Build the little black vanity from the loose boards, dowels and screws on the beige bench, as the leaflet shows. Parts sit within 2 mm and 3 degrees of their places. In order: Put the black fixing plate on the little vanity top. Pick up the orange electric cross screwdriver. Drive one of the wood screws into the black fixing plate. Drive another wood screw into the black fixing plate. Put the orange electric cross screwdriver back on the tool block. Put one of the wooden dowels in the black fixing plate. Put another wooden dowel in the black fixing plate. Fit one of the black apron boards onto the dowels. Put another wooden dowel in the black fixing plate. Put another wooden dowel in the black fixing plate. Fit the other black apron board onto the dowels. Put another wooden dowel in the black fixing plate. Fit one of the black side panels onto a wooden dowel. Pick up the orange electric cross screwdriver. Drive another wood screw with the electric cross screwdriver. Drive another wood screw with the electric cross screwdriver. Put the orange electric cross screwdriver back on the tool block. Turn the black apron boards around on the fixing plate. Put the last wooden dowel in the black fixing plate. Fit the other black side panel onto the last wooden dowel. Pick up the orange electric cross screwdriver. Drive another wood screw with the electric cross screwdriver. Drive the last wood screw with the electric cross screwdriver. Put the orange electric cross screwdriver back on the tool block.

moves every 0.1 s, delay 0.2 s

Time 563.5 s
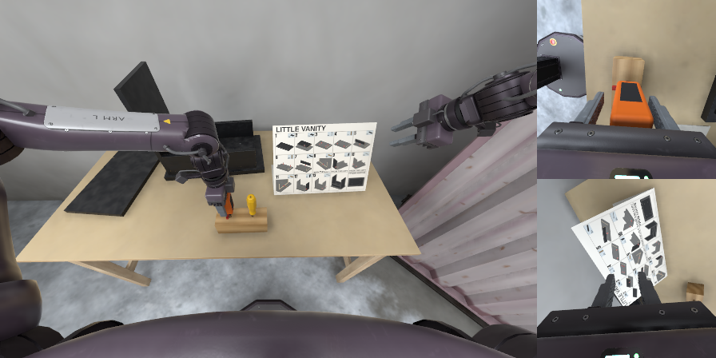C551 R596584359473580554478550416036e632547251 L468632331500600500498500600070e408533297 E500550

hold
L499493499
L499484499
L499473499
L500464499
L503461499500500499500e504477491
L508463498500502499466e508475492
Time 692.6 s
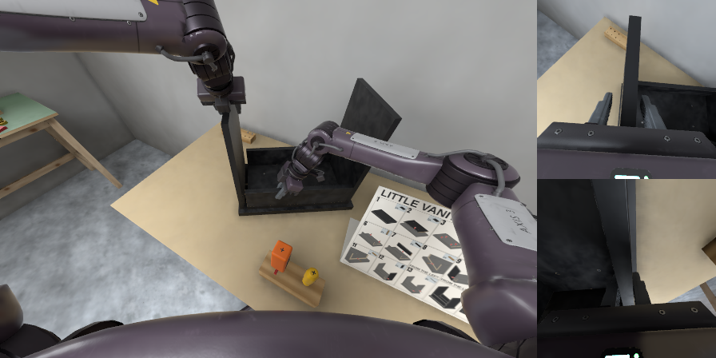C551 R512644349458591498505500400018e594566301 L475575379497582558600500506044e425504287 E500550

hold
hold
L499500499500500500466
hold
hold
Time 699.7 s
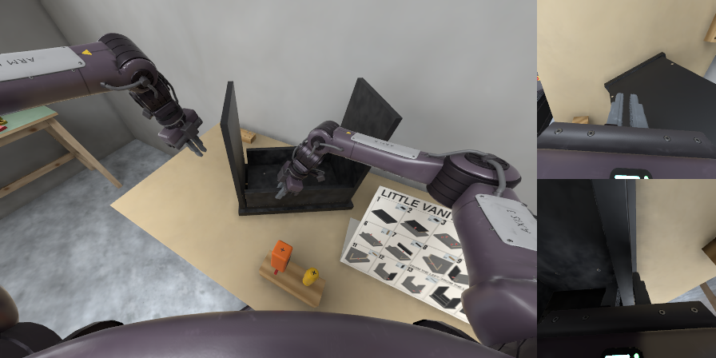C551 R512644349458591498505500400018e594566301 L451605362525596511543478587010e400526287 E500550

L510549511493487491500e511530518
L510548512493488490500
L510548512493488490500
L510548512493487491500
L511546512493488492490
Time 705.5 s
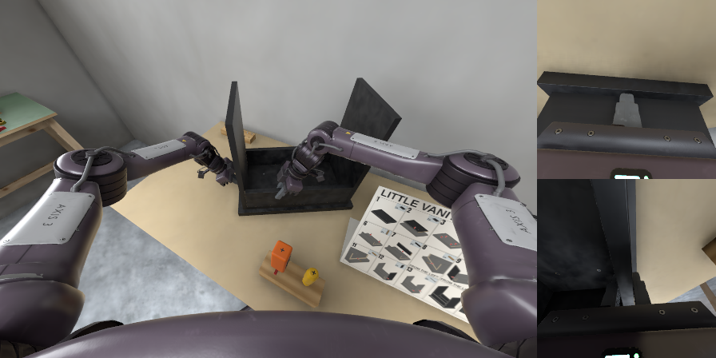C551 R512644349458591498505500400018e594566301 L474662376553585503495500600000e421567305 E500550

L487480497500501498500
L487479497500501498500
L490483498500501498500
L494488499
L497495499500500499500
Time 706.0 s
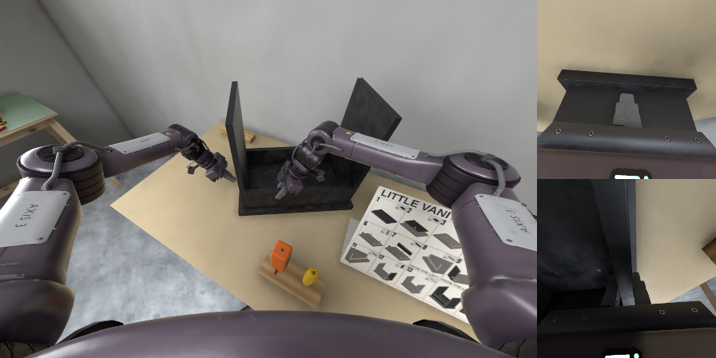C551 R512644349458591498505500400018e594566301 L467652375555583502496500600000e414563303 E500550

hold
L499500499
hold
L498499498
R496510495 L497497494
R497508495 L495494487
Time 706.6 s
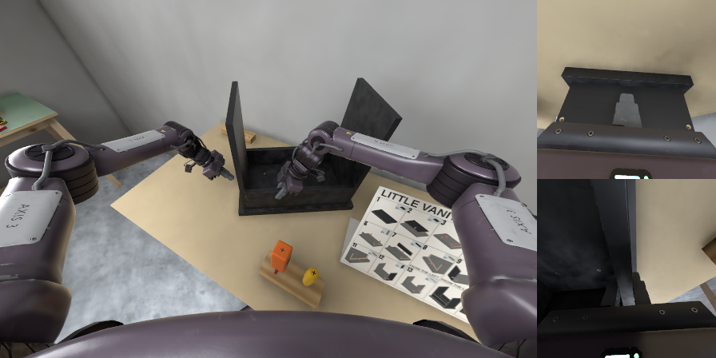C551 R512644349458591498505500400018e594566301 L466650375556582502496500600000e412561302 E500550

R498506495 L492489477
R499504496500500500518 L490484469
R499501496 L488481462
R500500496 L488479459e468488472
R500499496 L488479458e471486471
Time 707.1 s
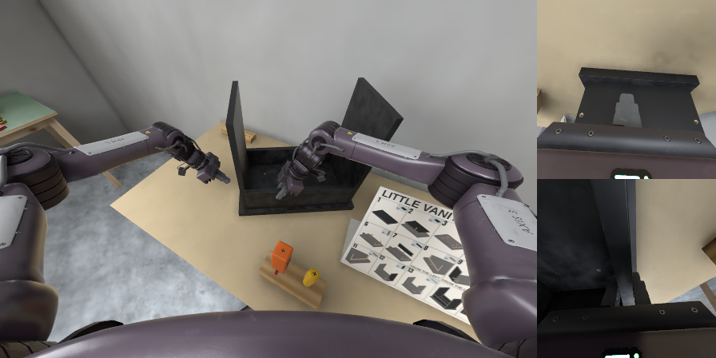C551 R513644348458591498505500400018e595566300 L463645365556583503496499600000e401558295 E500550

L488479457e474490469
R501499498 L488479457
R501499499 L489479459
R501495499 L490481462
R501488500 L491483466499501500500
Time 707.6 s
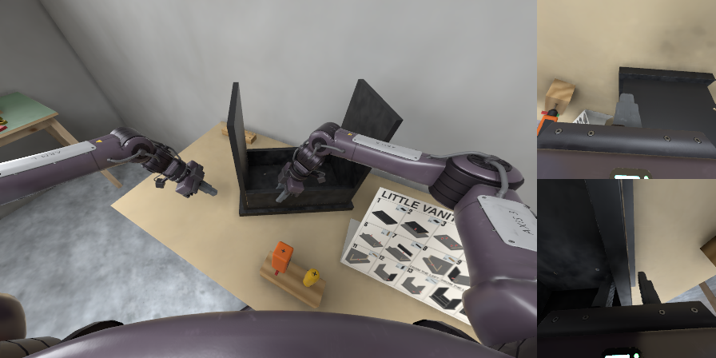C551 R513644348458591498505500400036e596566300 L456635343556582503496499600000e384553275 E500550

R501479499 L493487475
R502472499 L496492483
R507467500502502501500 L499496491
R513463501505503501500
R520460500507504501500
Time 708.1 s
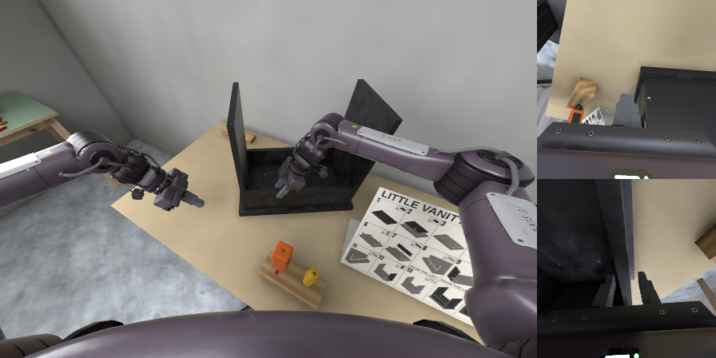C551 R513636348458591498505500400036e597563300 L451627327556583502497500600000e376553260 E500550

R525457501508505502500
R528456500509506502500
R528455501510507502500
R528455501510507502500
R528456501510506502500
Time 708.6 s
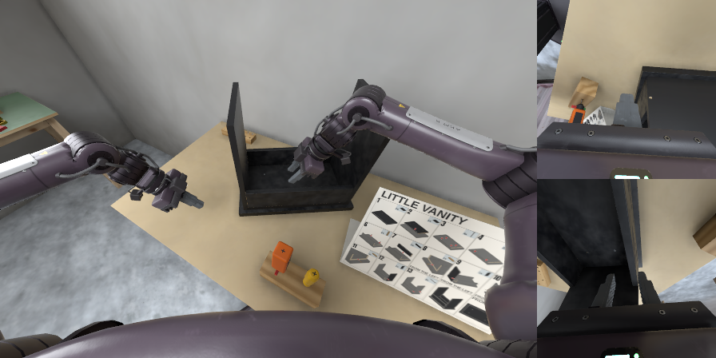C551 R524614349456589514496514401036e610556290 L451627327557582502497500600000e376553260 E500550

R528455501510506502500
R529455501510506502500
R529455501510507503500
R528456501509507502500e513490477
R527458501509506502500
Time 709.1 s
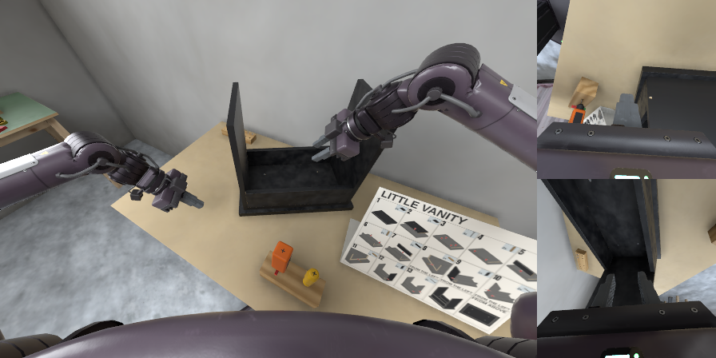C551 R540588350456582537483533407036e623550276 L451627327557582502497500600000e376553260 E500550

R524460501509505502500
R518470500506504501500
R512481500504503501500
R506491500
hold
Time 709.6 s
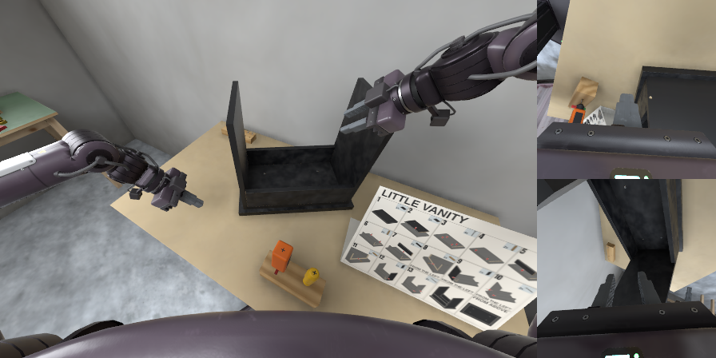C551 R553566351458573554472546416036e628546265 L451626327556583502497500600000e376552260 E500550

hold
hold
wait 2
R499500499 L501499498
hold
R500500499
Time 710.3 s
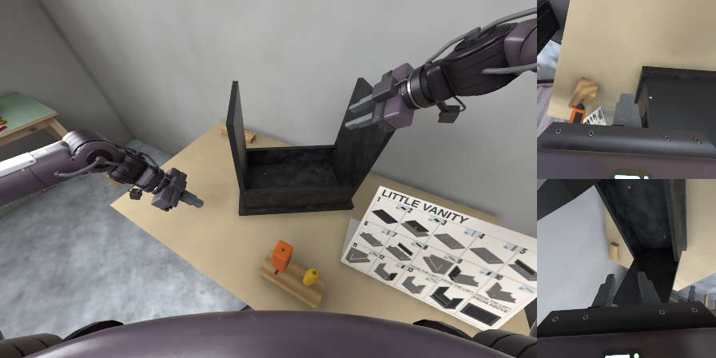C551 R555564351459572556470547417036e629546263 L451626327556583502497500600000e376552260 E500550

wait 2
B498501497
B491502486
B482505472
B473508458
B465511447
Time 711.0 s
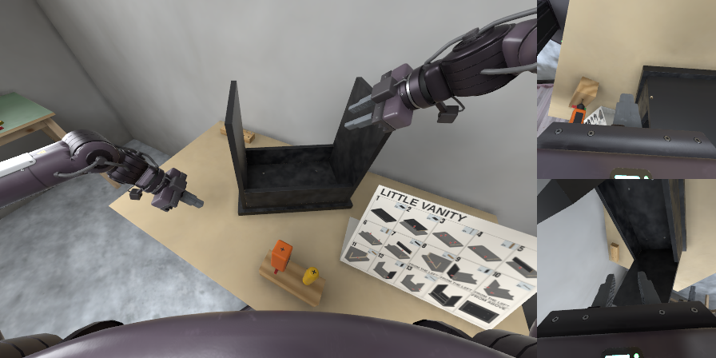C551 R555564351459572555471547417036e629546262 L451626326557582502497500600000e376552259 E500550

B459513438
B456514433
B455515430
B456515429
B458514433
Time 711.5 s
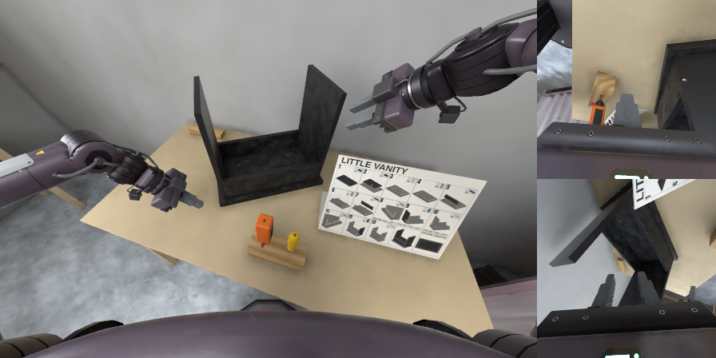C551 R555564351459572556470547417036e628546263 L451625326556583502497500600000e375552260 E500550

B462513440
B468510450
B476507462
B484505476
B493502489
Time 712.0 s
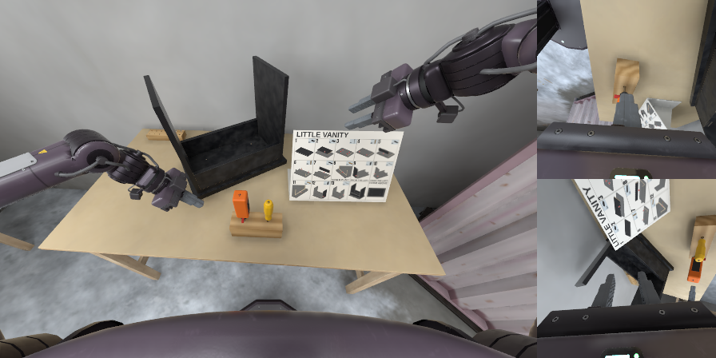C551 R555564351459572556470547417036e628546265 L451626327556583502497500600000e376552261 E500550

hold
hold
hold
hold
hold
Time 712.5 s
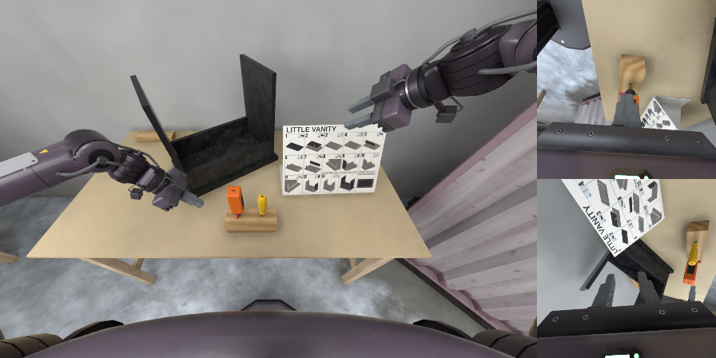C551 R555564351459572555471547417036e628546264 L451626327556583502497500600000e376552260 E500550

hold
hold
hold
L502493499500500501540
L504485499500500502540
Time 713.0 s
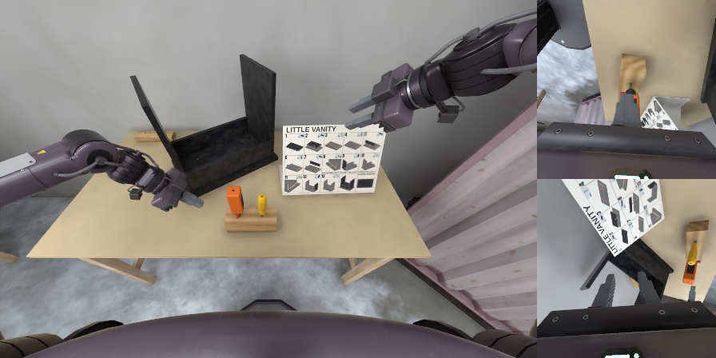C551 R555564351459572556470547417036e629546264 L451626327556583502497500600000e376552260 E500550

L506476500500500504540
L510470501500500506540
L517470502500501510540
R501499499 L523475503500501515540
L531484505499501519527e532469550
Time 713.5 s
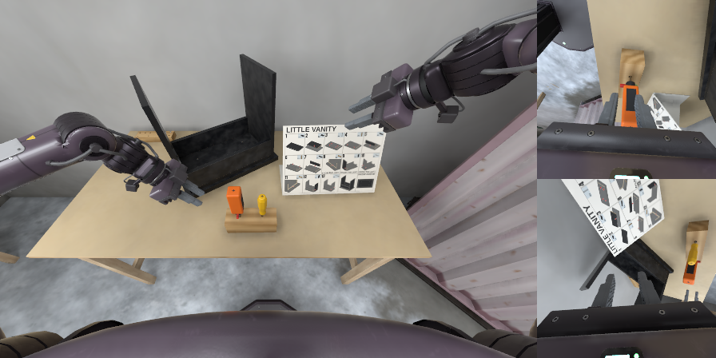C551 R555564351459572556471547417036e629546264 L454616327552586502497500600033e377550263 E500550

L536492506499501522500e548456556
L535495505499501523500e559452551
L532496504500501521500e565456541
L524498503500501516500e555466526
L515498501500501510500e541476514
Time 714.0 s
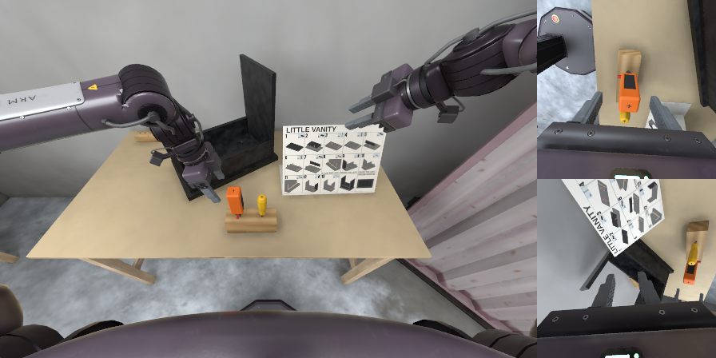C551 R555564351459572556470547417036e628546263 L470608330517598500499500600075e398531287 E500550

L506499500500500505500e521488506
hold
L498500499
hold
hold
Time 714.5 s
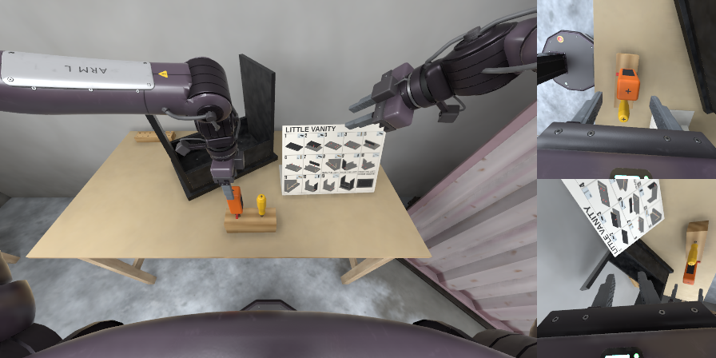C551 R554564351459572556470547417036e628546264 L477608331499600500499500600075e415520294 E500550

hold
L499503499
L498509499e502500501
L497516499499501499500e503503503
L498521499e502509506
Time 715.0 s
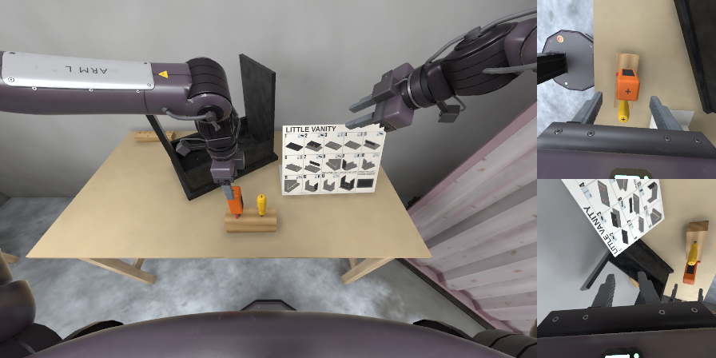C551 R555564351458572556470547417036e628546263 L477608331500600500499500600075e415520295 E500550

L498526499499500499500e501513508
L498529499
L499530499
L499529499
L499523499
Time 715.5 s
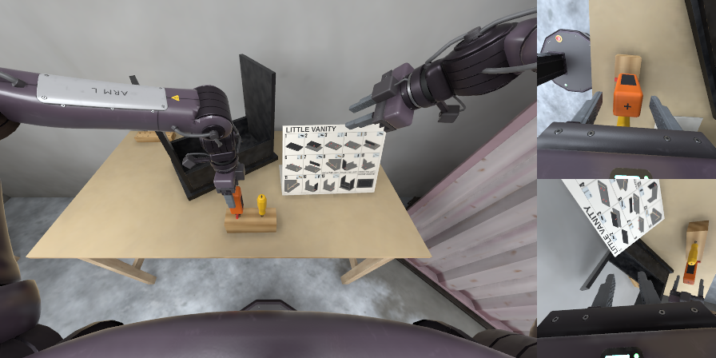C551 R555564351459572556470547417036e628546263 L477621331501600498500502600075e416525297 E500550

L500517499
L499512499
L499506499
hold
hold
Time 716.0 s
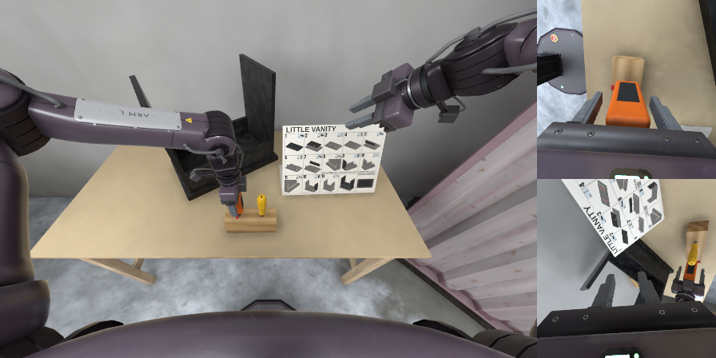C551 R555564351459572556470547417036e628546263 L477633332501600498500502600075e417531301 E500550

L499500499500500500460
L499500499500500500460
L499499499500500500460
hold
L499499499500500500460
L499500498500500500460
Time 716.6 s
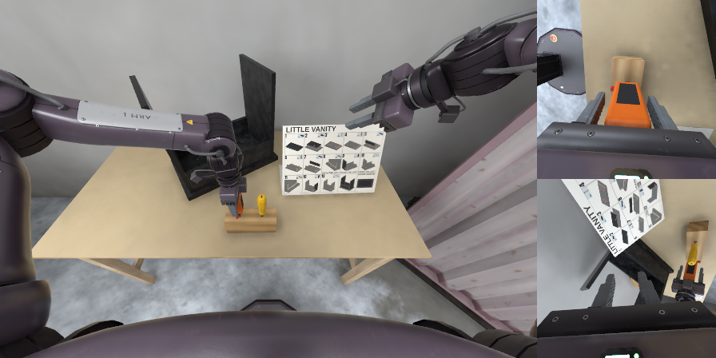C551 R555564351459572556470547417036e628546263 L477634331501600498500502600059e417531301 E500550

L499500498500500500490
L499500499500500500490
L499500499500500500490
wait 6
R499492499 L499494499
R499485499 L499488499
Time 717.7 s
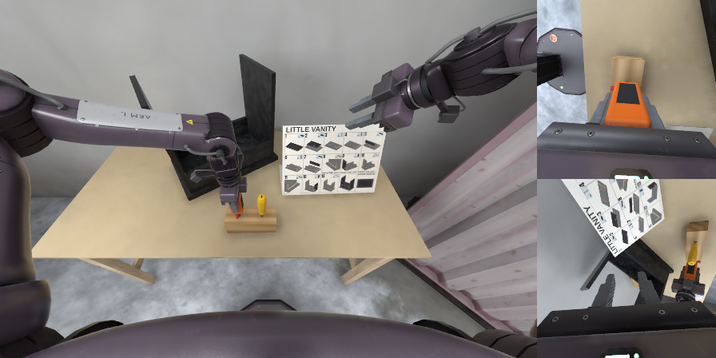C551 R555564351459572556470547417036e628546263 L477634331500600498500502600042e417531301 E500550

R498481498e496491505 L499478499e501487496
R498482498e497489503 L499469498e500483493
R499489497e498492502 L499463498500500500500e499483492
L499462498e499484492
R499499499 L500460499e500483491
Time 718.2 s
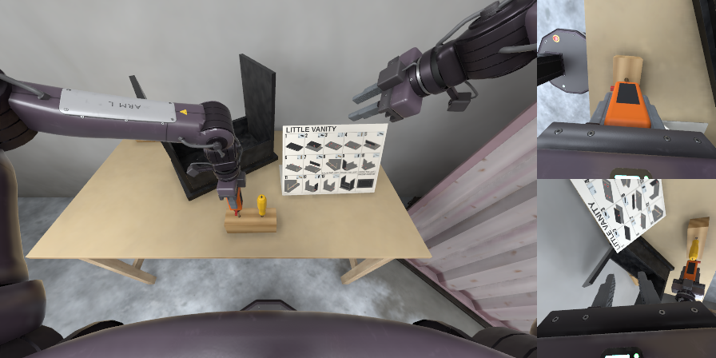C551 R555557351458572556470547417036e627542264 L477625331501600498500502600042e416526298 E500550

L502457499501500499500e503476487
L503454498e505471484
L505451498502500499500e507469481
L505449498503500498500e507469479
L506449497503501498500e505475480
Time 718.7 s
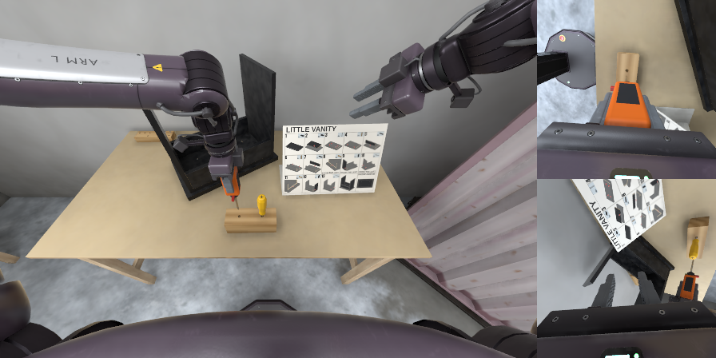C551 R555556351459572556470547417036e627542264 L478603331501600499500501600042e416514291 E500550

L510454496505501497500e504480482
L517460496508501495500e502484483
L527470494512501493500e496492488
L537478491516501490500e493499493
L541485490518502488500e493501496
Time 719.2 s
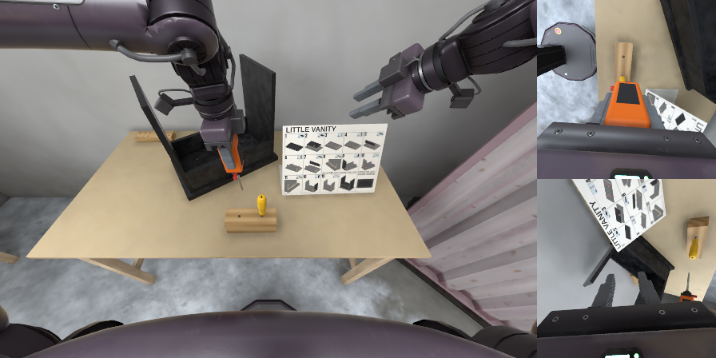C551 R555556351459572556470547417036e627542265 L483577330507599508501492600042e417501280 E500550

L541488490518502488500e497501499
L531492492514502491500e501500501
L520495494509501494500
L509496497
L502498498501500499500
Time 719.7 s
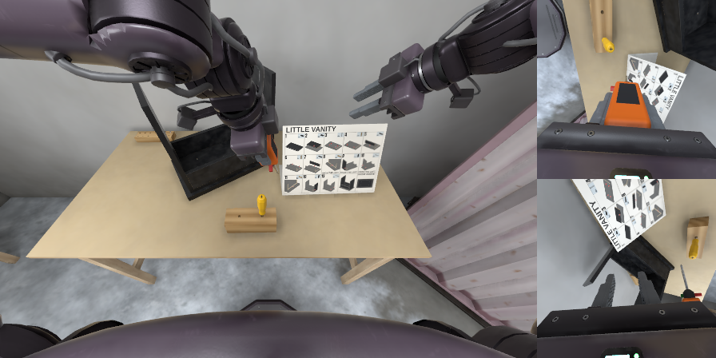C551 R555556351459572556470547417036e627542265 L504570326525589537500462593042e415500277 E500550

hold
hold
hold
hold
L498499499
R499498499 L497499499
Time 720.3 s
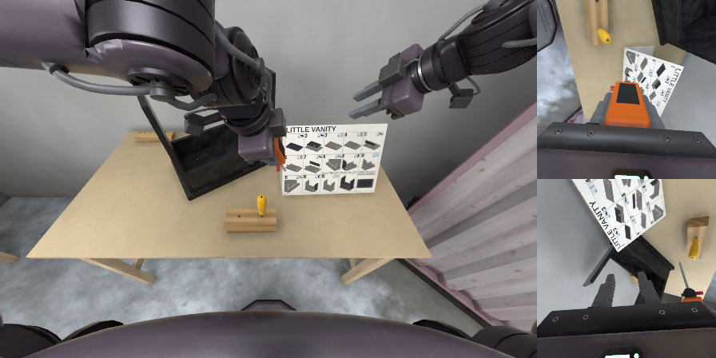C551 R555557351459572556470547417036e627542265 L507569325528587540499459591042e415500277 E500550

hold
hold
hold
hold
B502502499
B506506497
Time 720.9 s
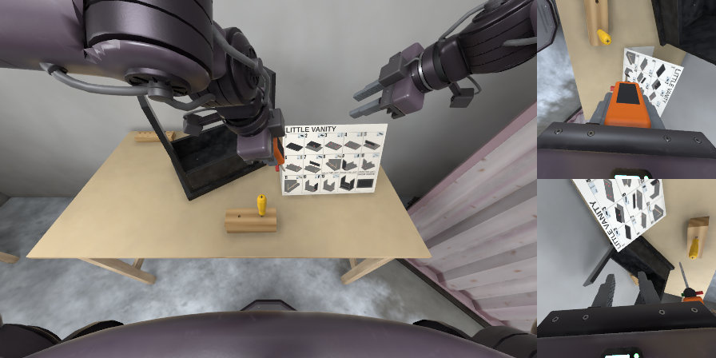C551 R555556351459572556470547417036e627542265 L506569325528587540499459591042e415500277 E500550

B513513493
B520520490
B526527487
B531532484
B537537481
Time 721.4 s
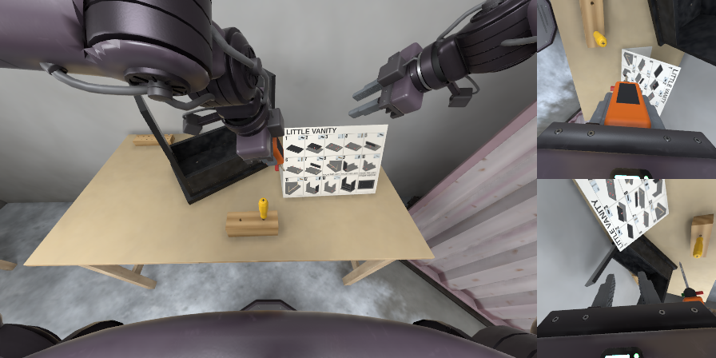C551 R554556352458572556470547417036e625542267 L506569326528587540499459591042e413501279 E500550

B541541479
B544544478
B545546477
B547547476
B547547475
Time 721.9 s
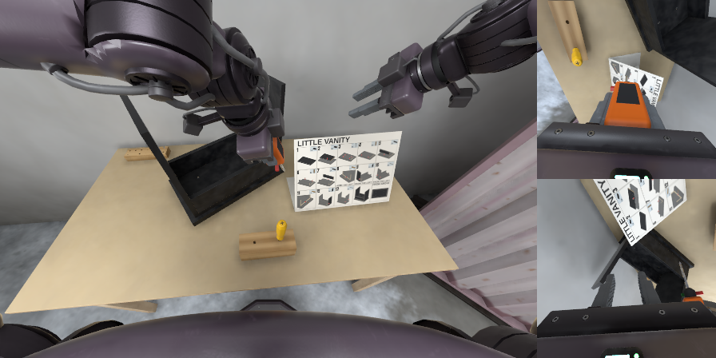C551 R554556351459572556470547417036e626542266 L506569326528587540499459591042e415501278 E500550

B547547476
B545545477
B542542478
B538538480
B534534483
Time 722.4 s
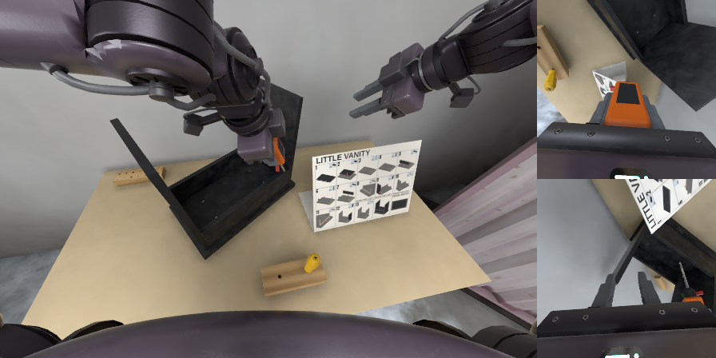C551 R555556351459572556470547417036e627542265 L506569325528587540499459591042e415500277 E500550

L501497497501500500500 B529529485
B523524488
B516517491
B509510495
B503504498
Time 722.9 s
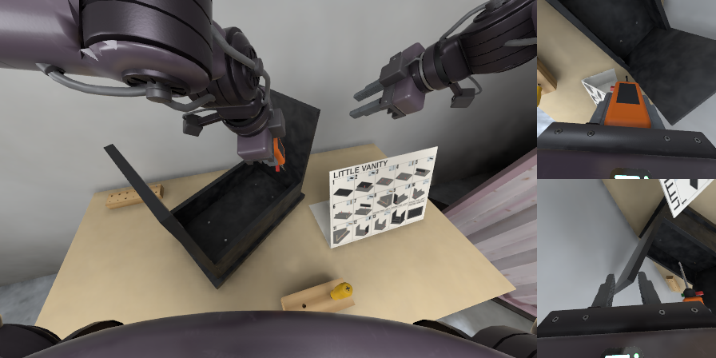C551 R555556350459572556471547417036e628541264 L507569325528587540499459591042e416500276 E500550

hold
hold
hold
L498500501
hold
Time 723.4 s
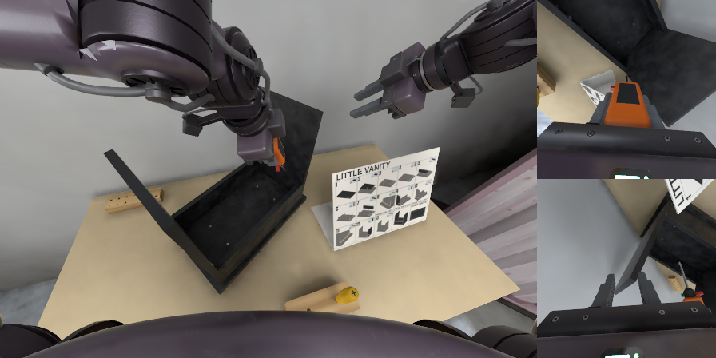C551 R555556351459572556470547417036e627542265 L506569325528587540499458591042e415500277 E500550

hold
hold
hold
hold
L491498501499498500500
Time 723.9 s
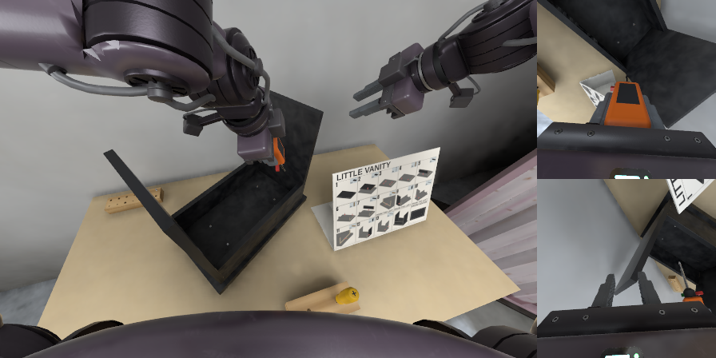C551 R555556351459572556470547417036e627542265 L506569325528587540499459591042e415500277 E500550

L481497504498495499500
L468496506497492499500
L457495508496489499500
L451494510496487499500e477508486
L449494511496486499500e479508485
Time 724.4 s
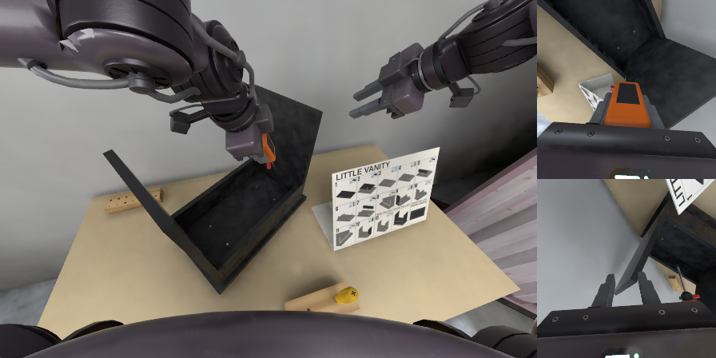C551 R555556351458572556470547417036e627542265 L499569327525588539492461592042e410502276 E500550

L449494511495486500500e481509487
L448494511495486500500e483510489
L448494511495486499500e485509490
L448494511495485499500e488507491
L449495511495485499500e492502490
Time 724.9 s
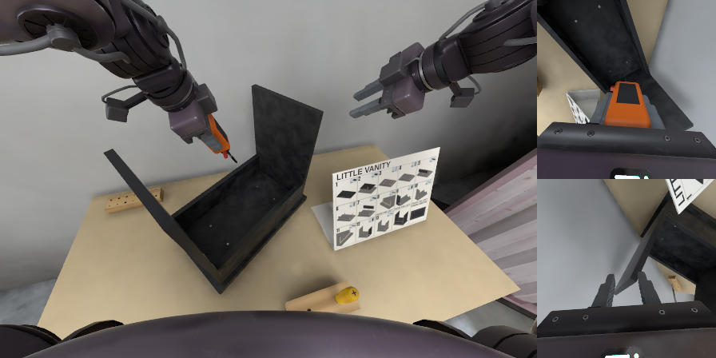C551 R555556351459572556470547417036e627542265 L472566334517592537468470590042e397508268 E500550

L450498511495486500500e496499490
L452505511495486500500e497502495
L455513512495485499500e496506502
L458521514495486499500e496509506
L459527513495486500500e497510509
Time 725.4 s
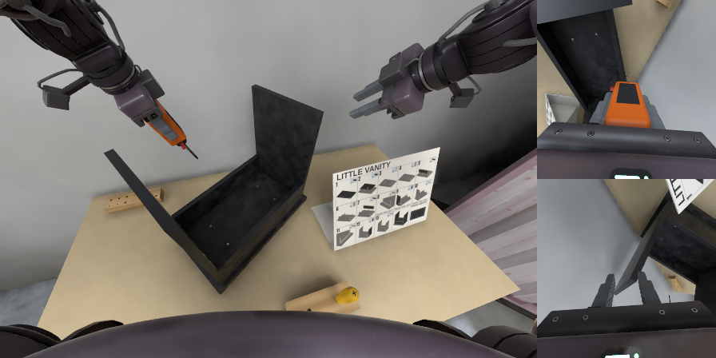C551 R555556351459572556470547417036e627542265 L444566341509595530444480580042e392510262 E500550

L460529513495485500500e498510510
L461529512495485500500e499510512
L461529512495486500500e500510513
L461529513495486499500e502510515
L461529513496486499500e503512518
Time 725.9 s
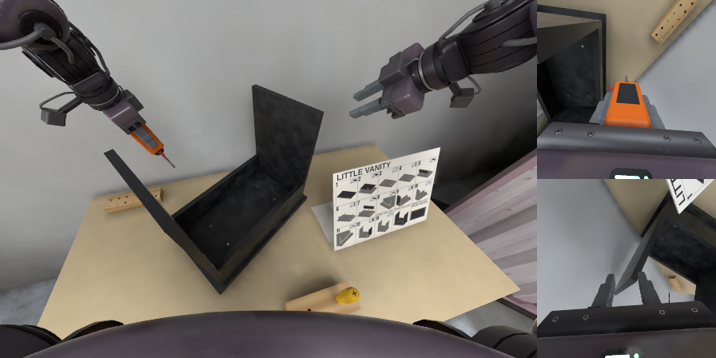C551 R555556351459572556471547417036e627542265 L421581349503598522423489563042e390516266 E500550

L461529513495486500500
L461528512495486500500
L462528512495485499500
L462528512496485499500
L463528513496486500500
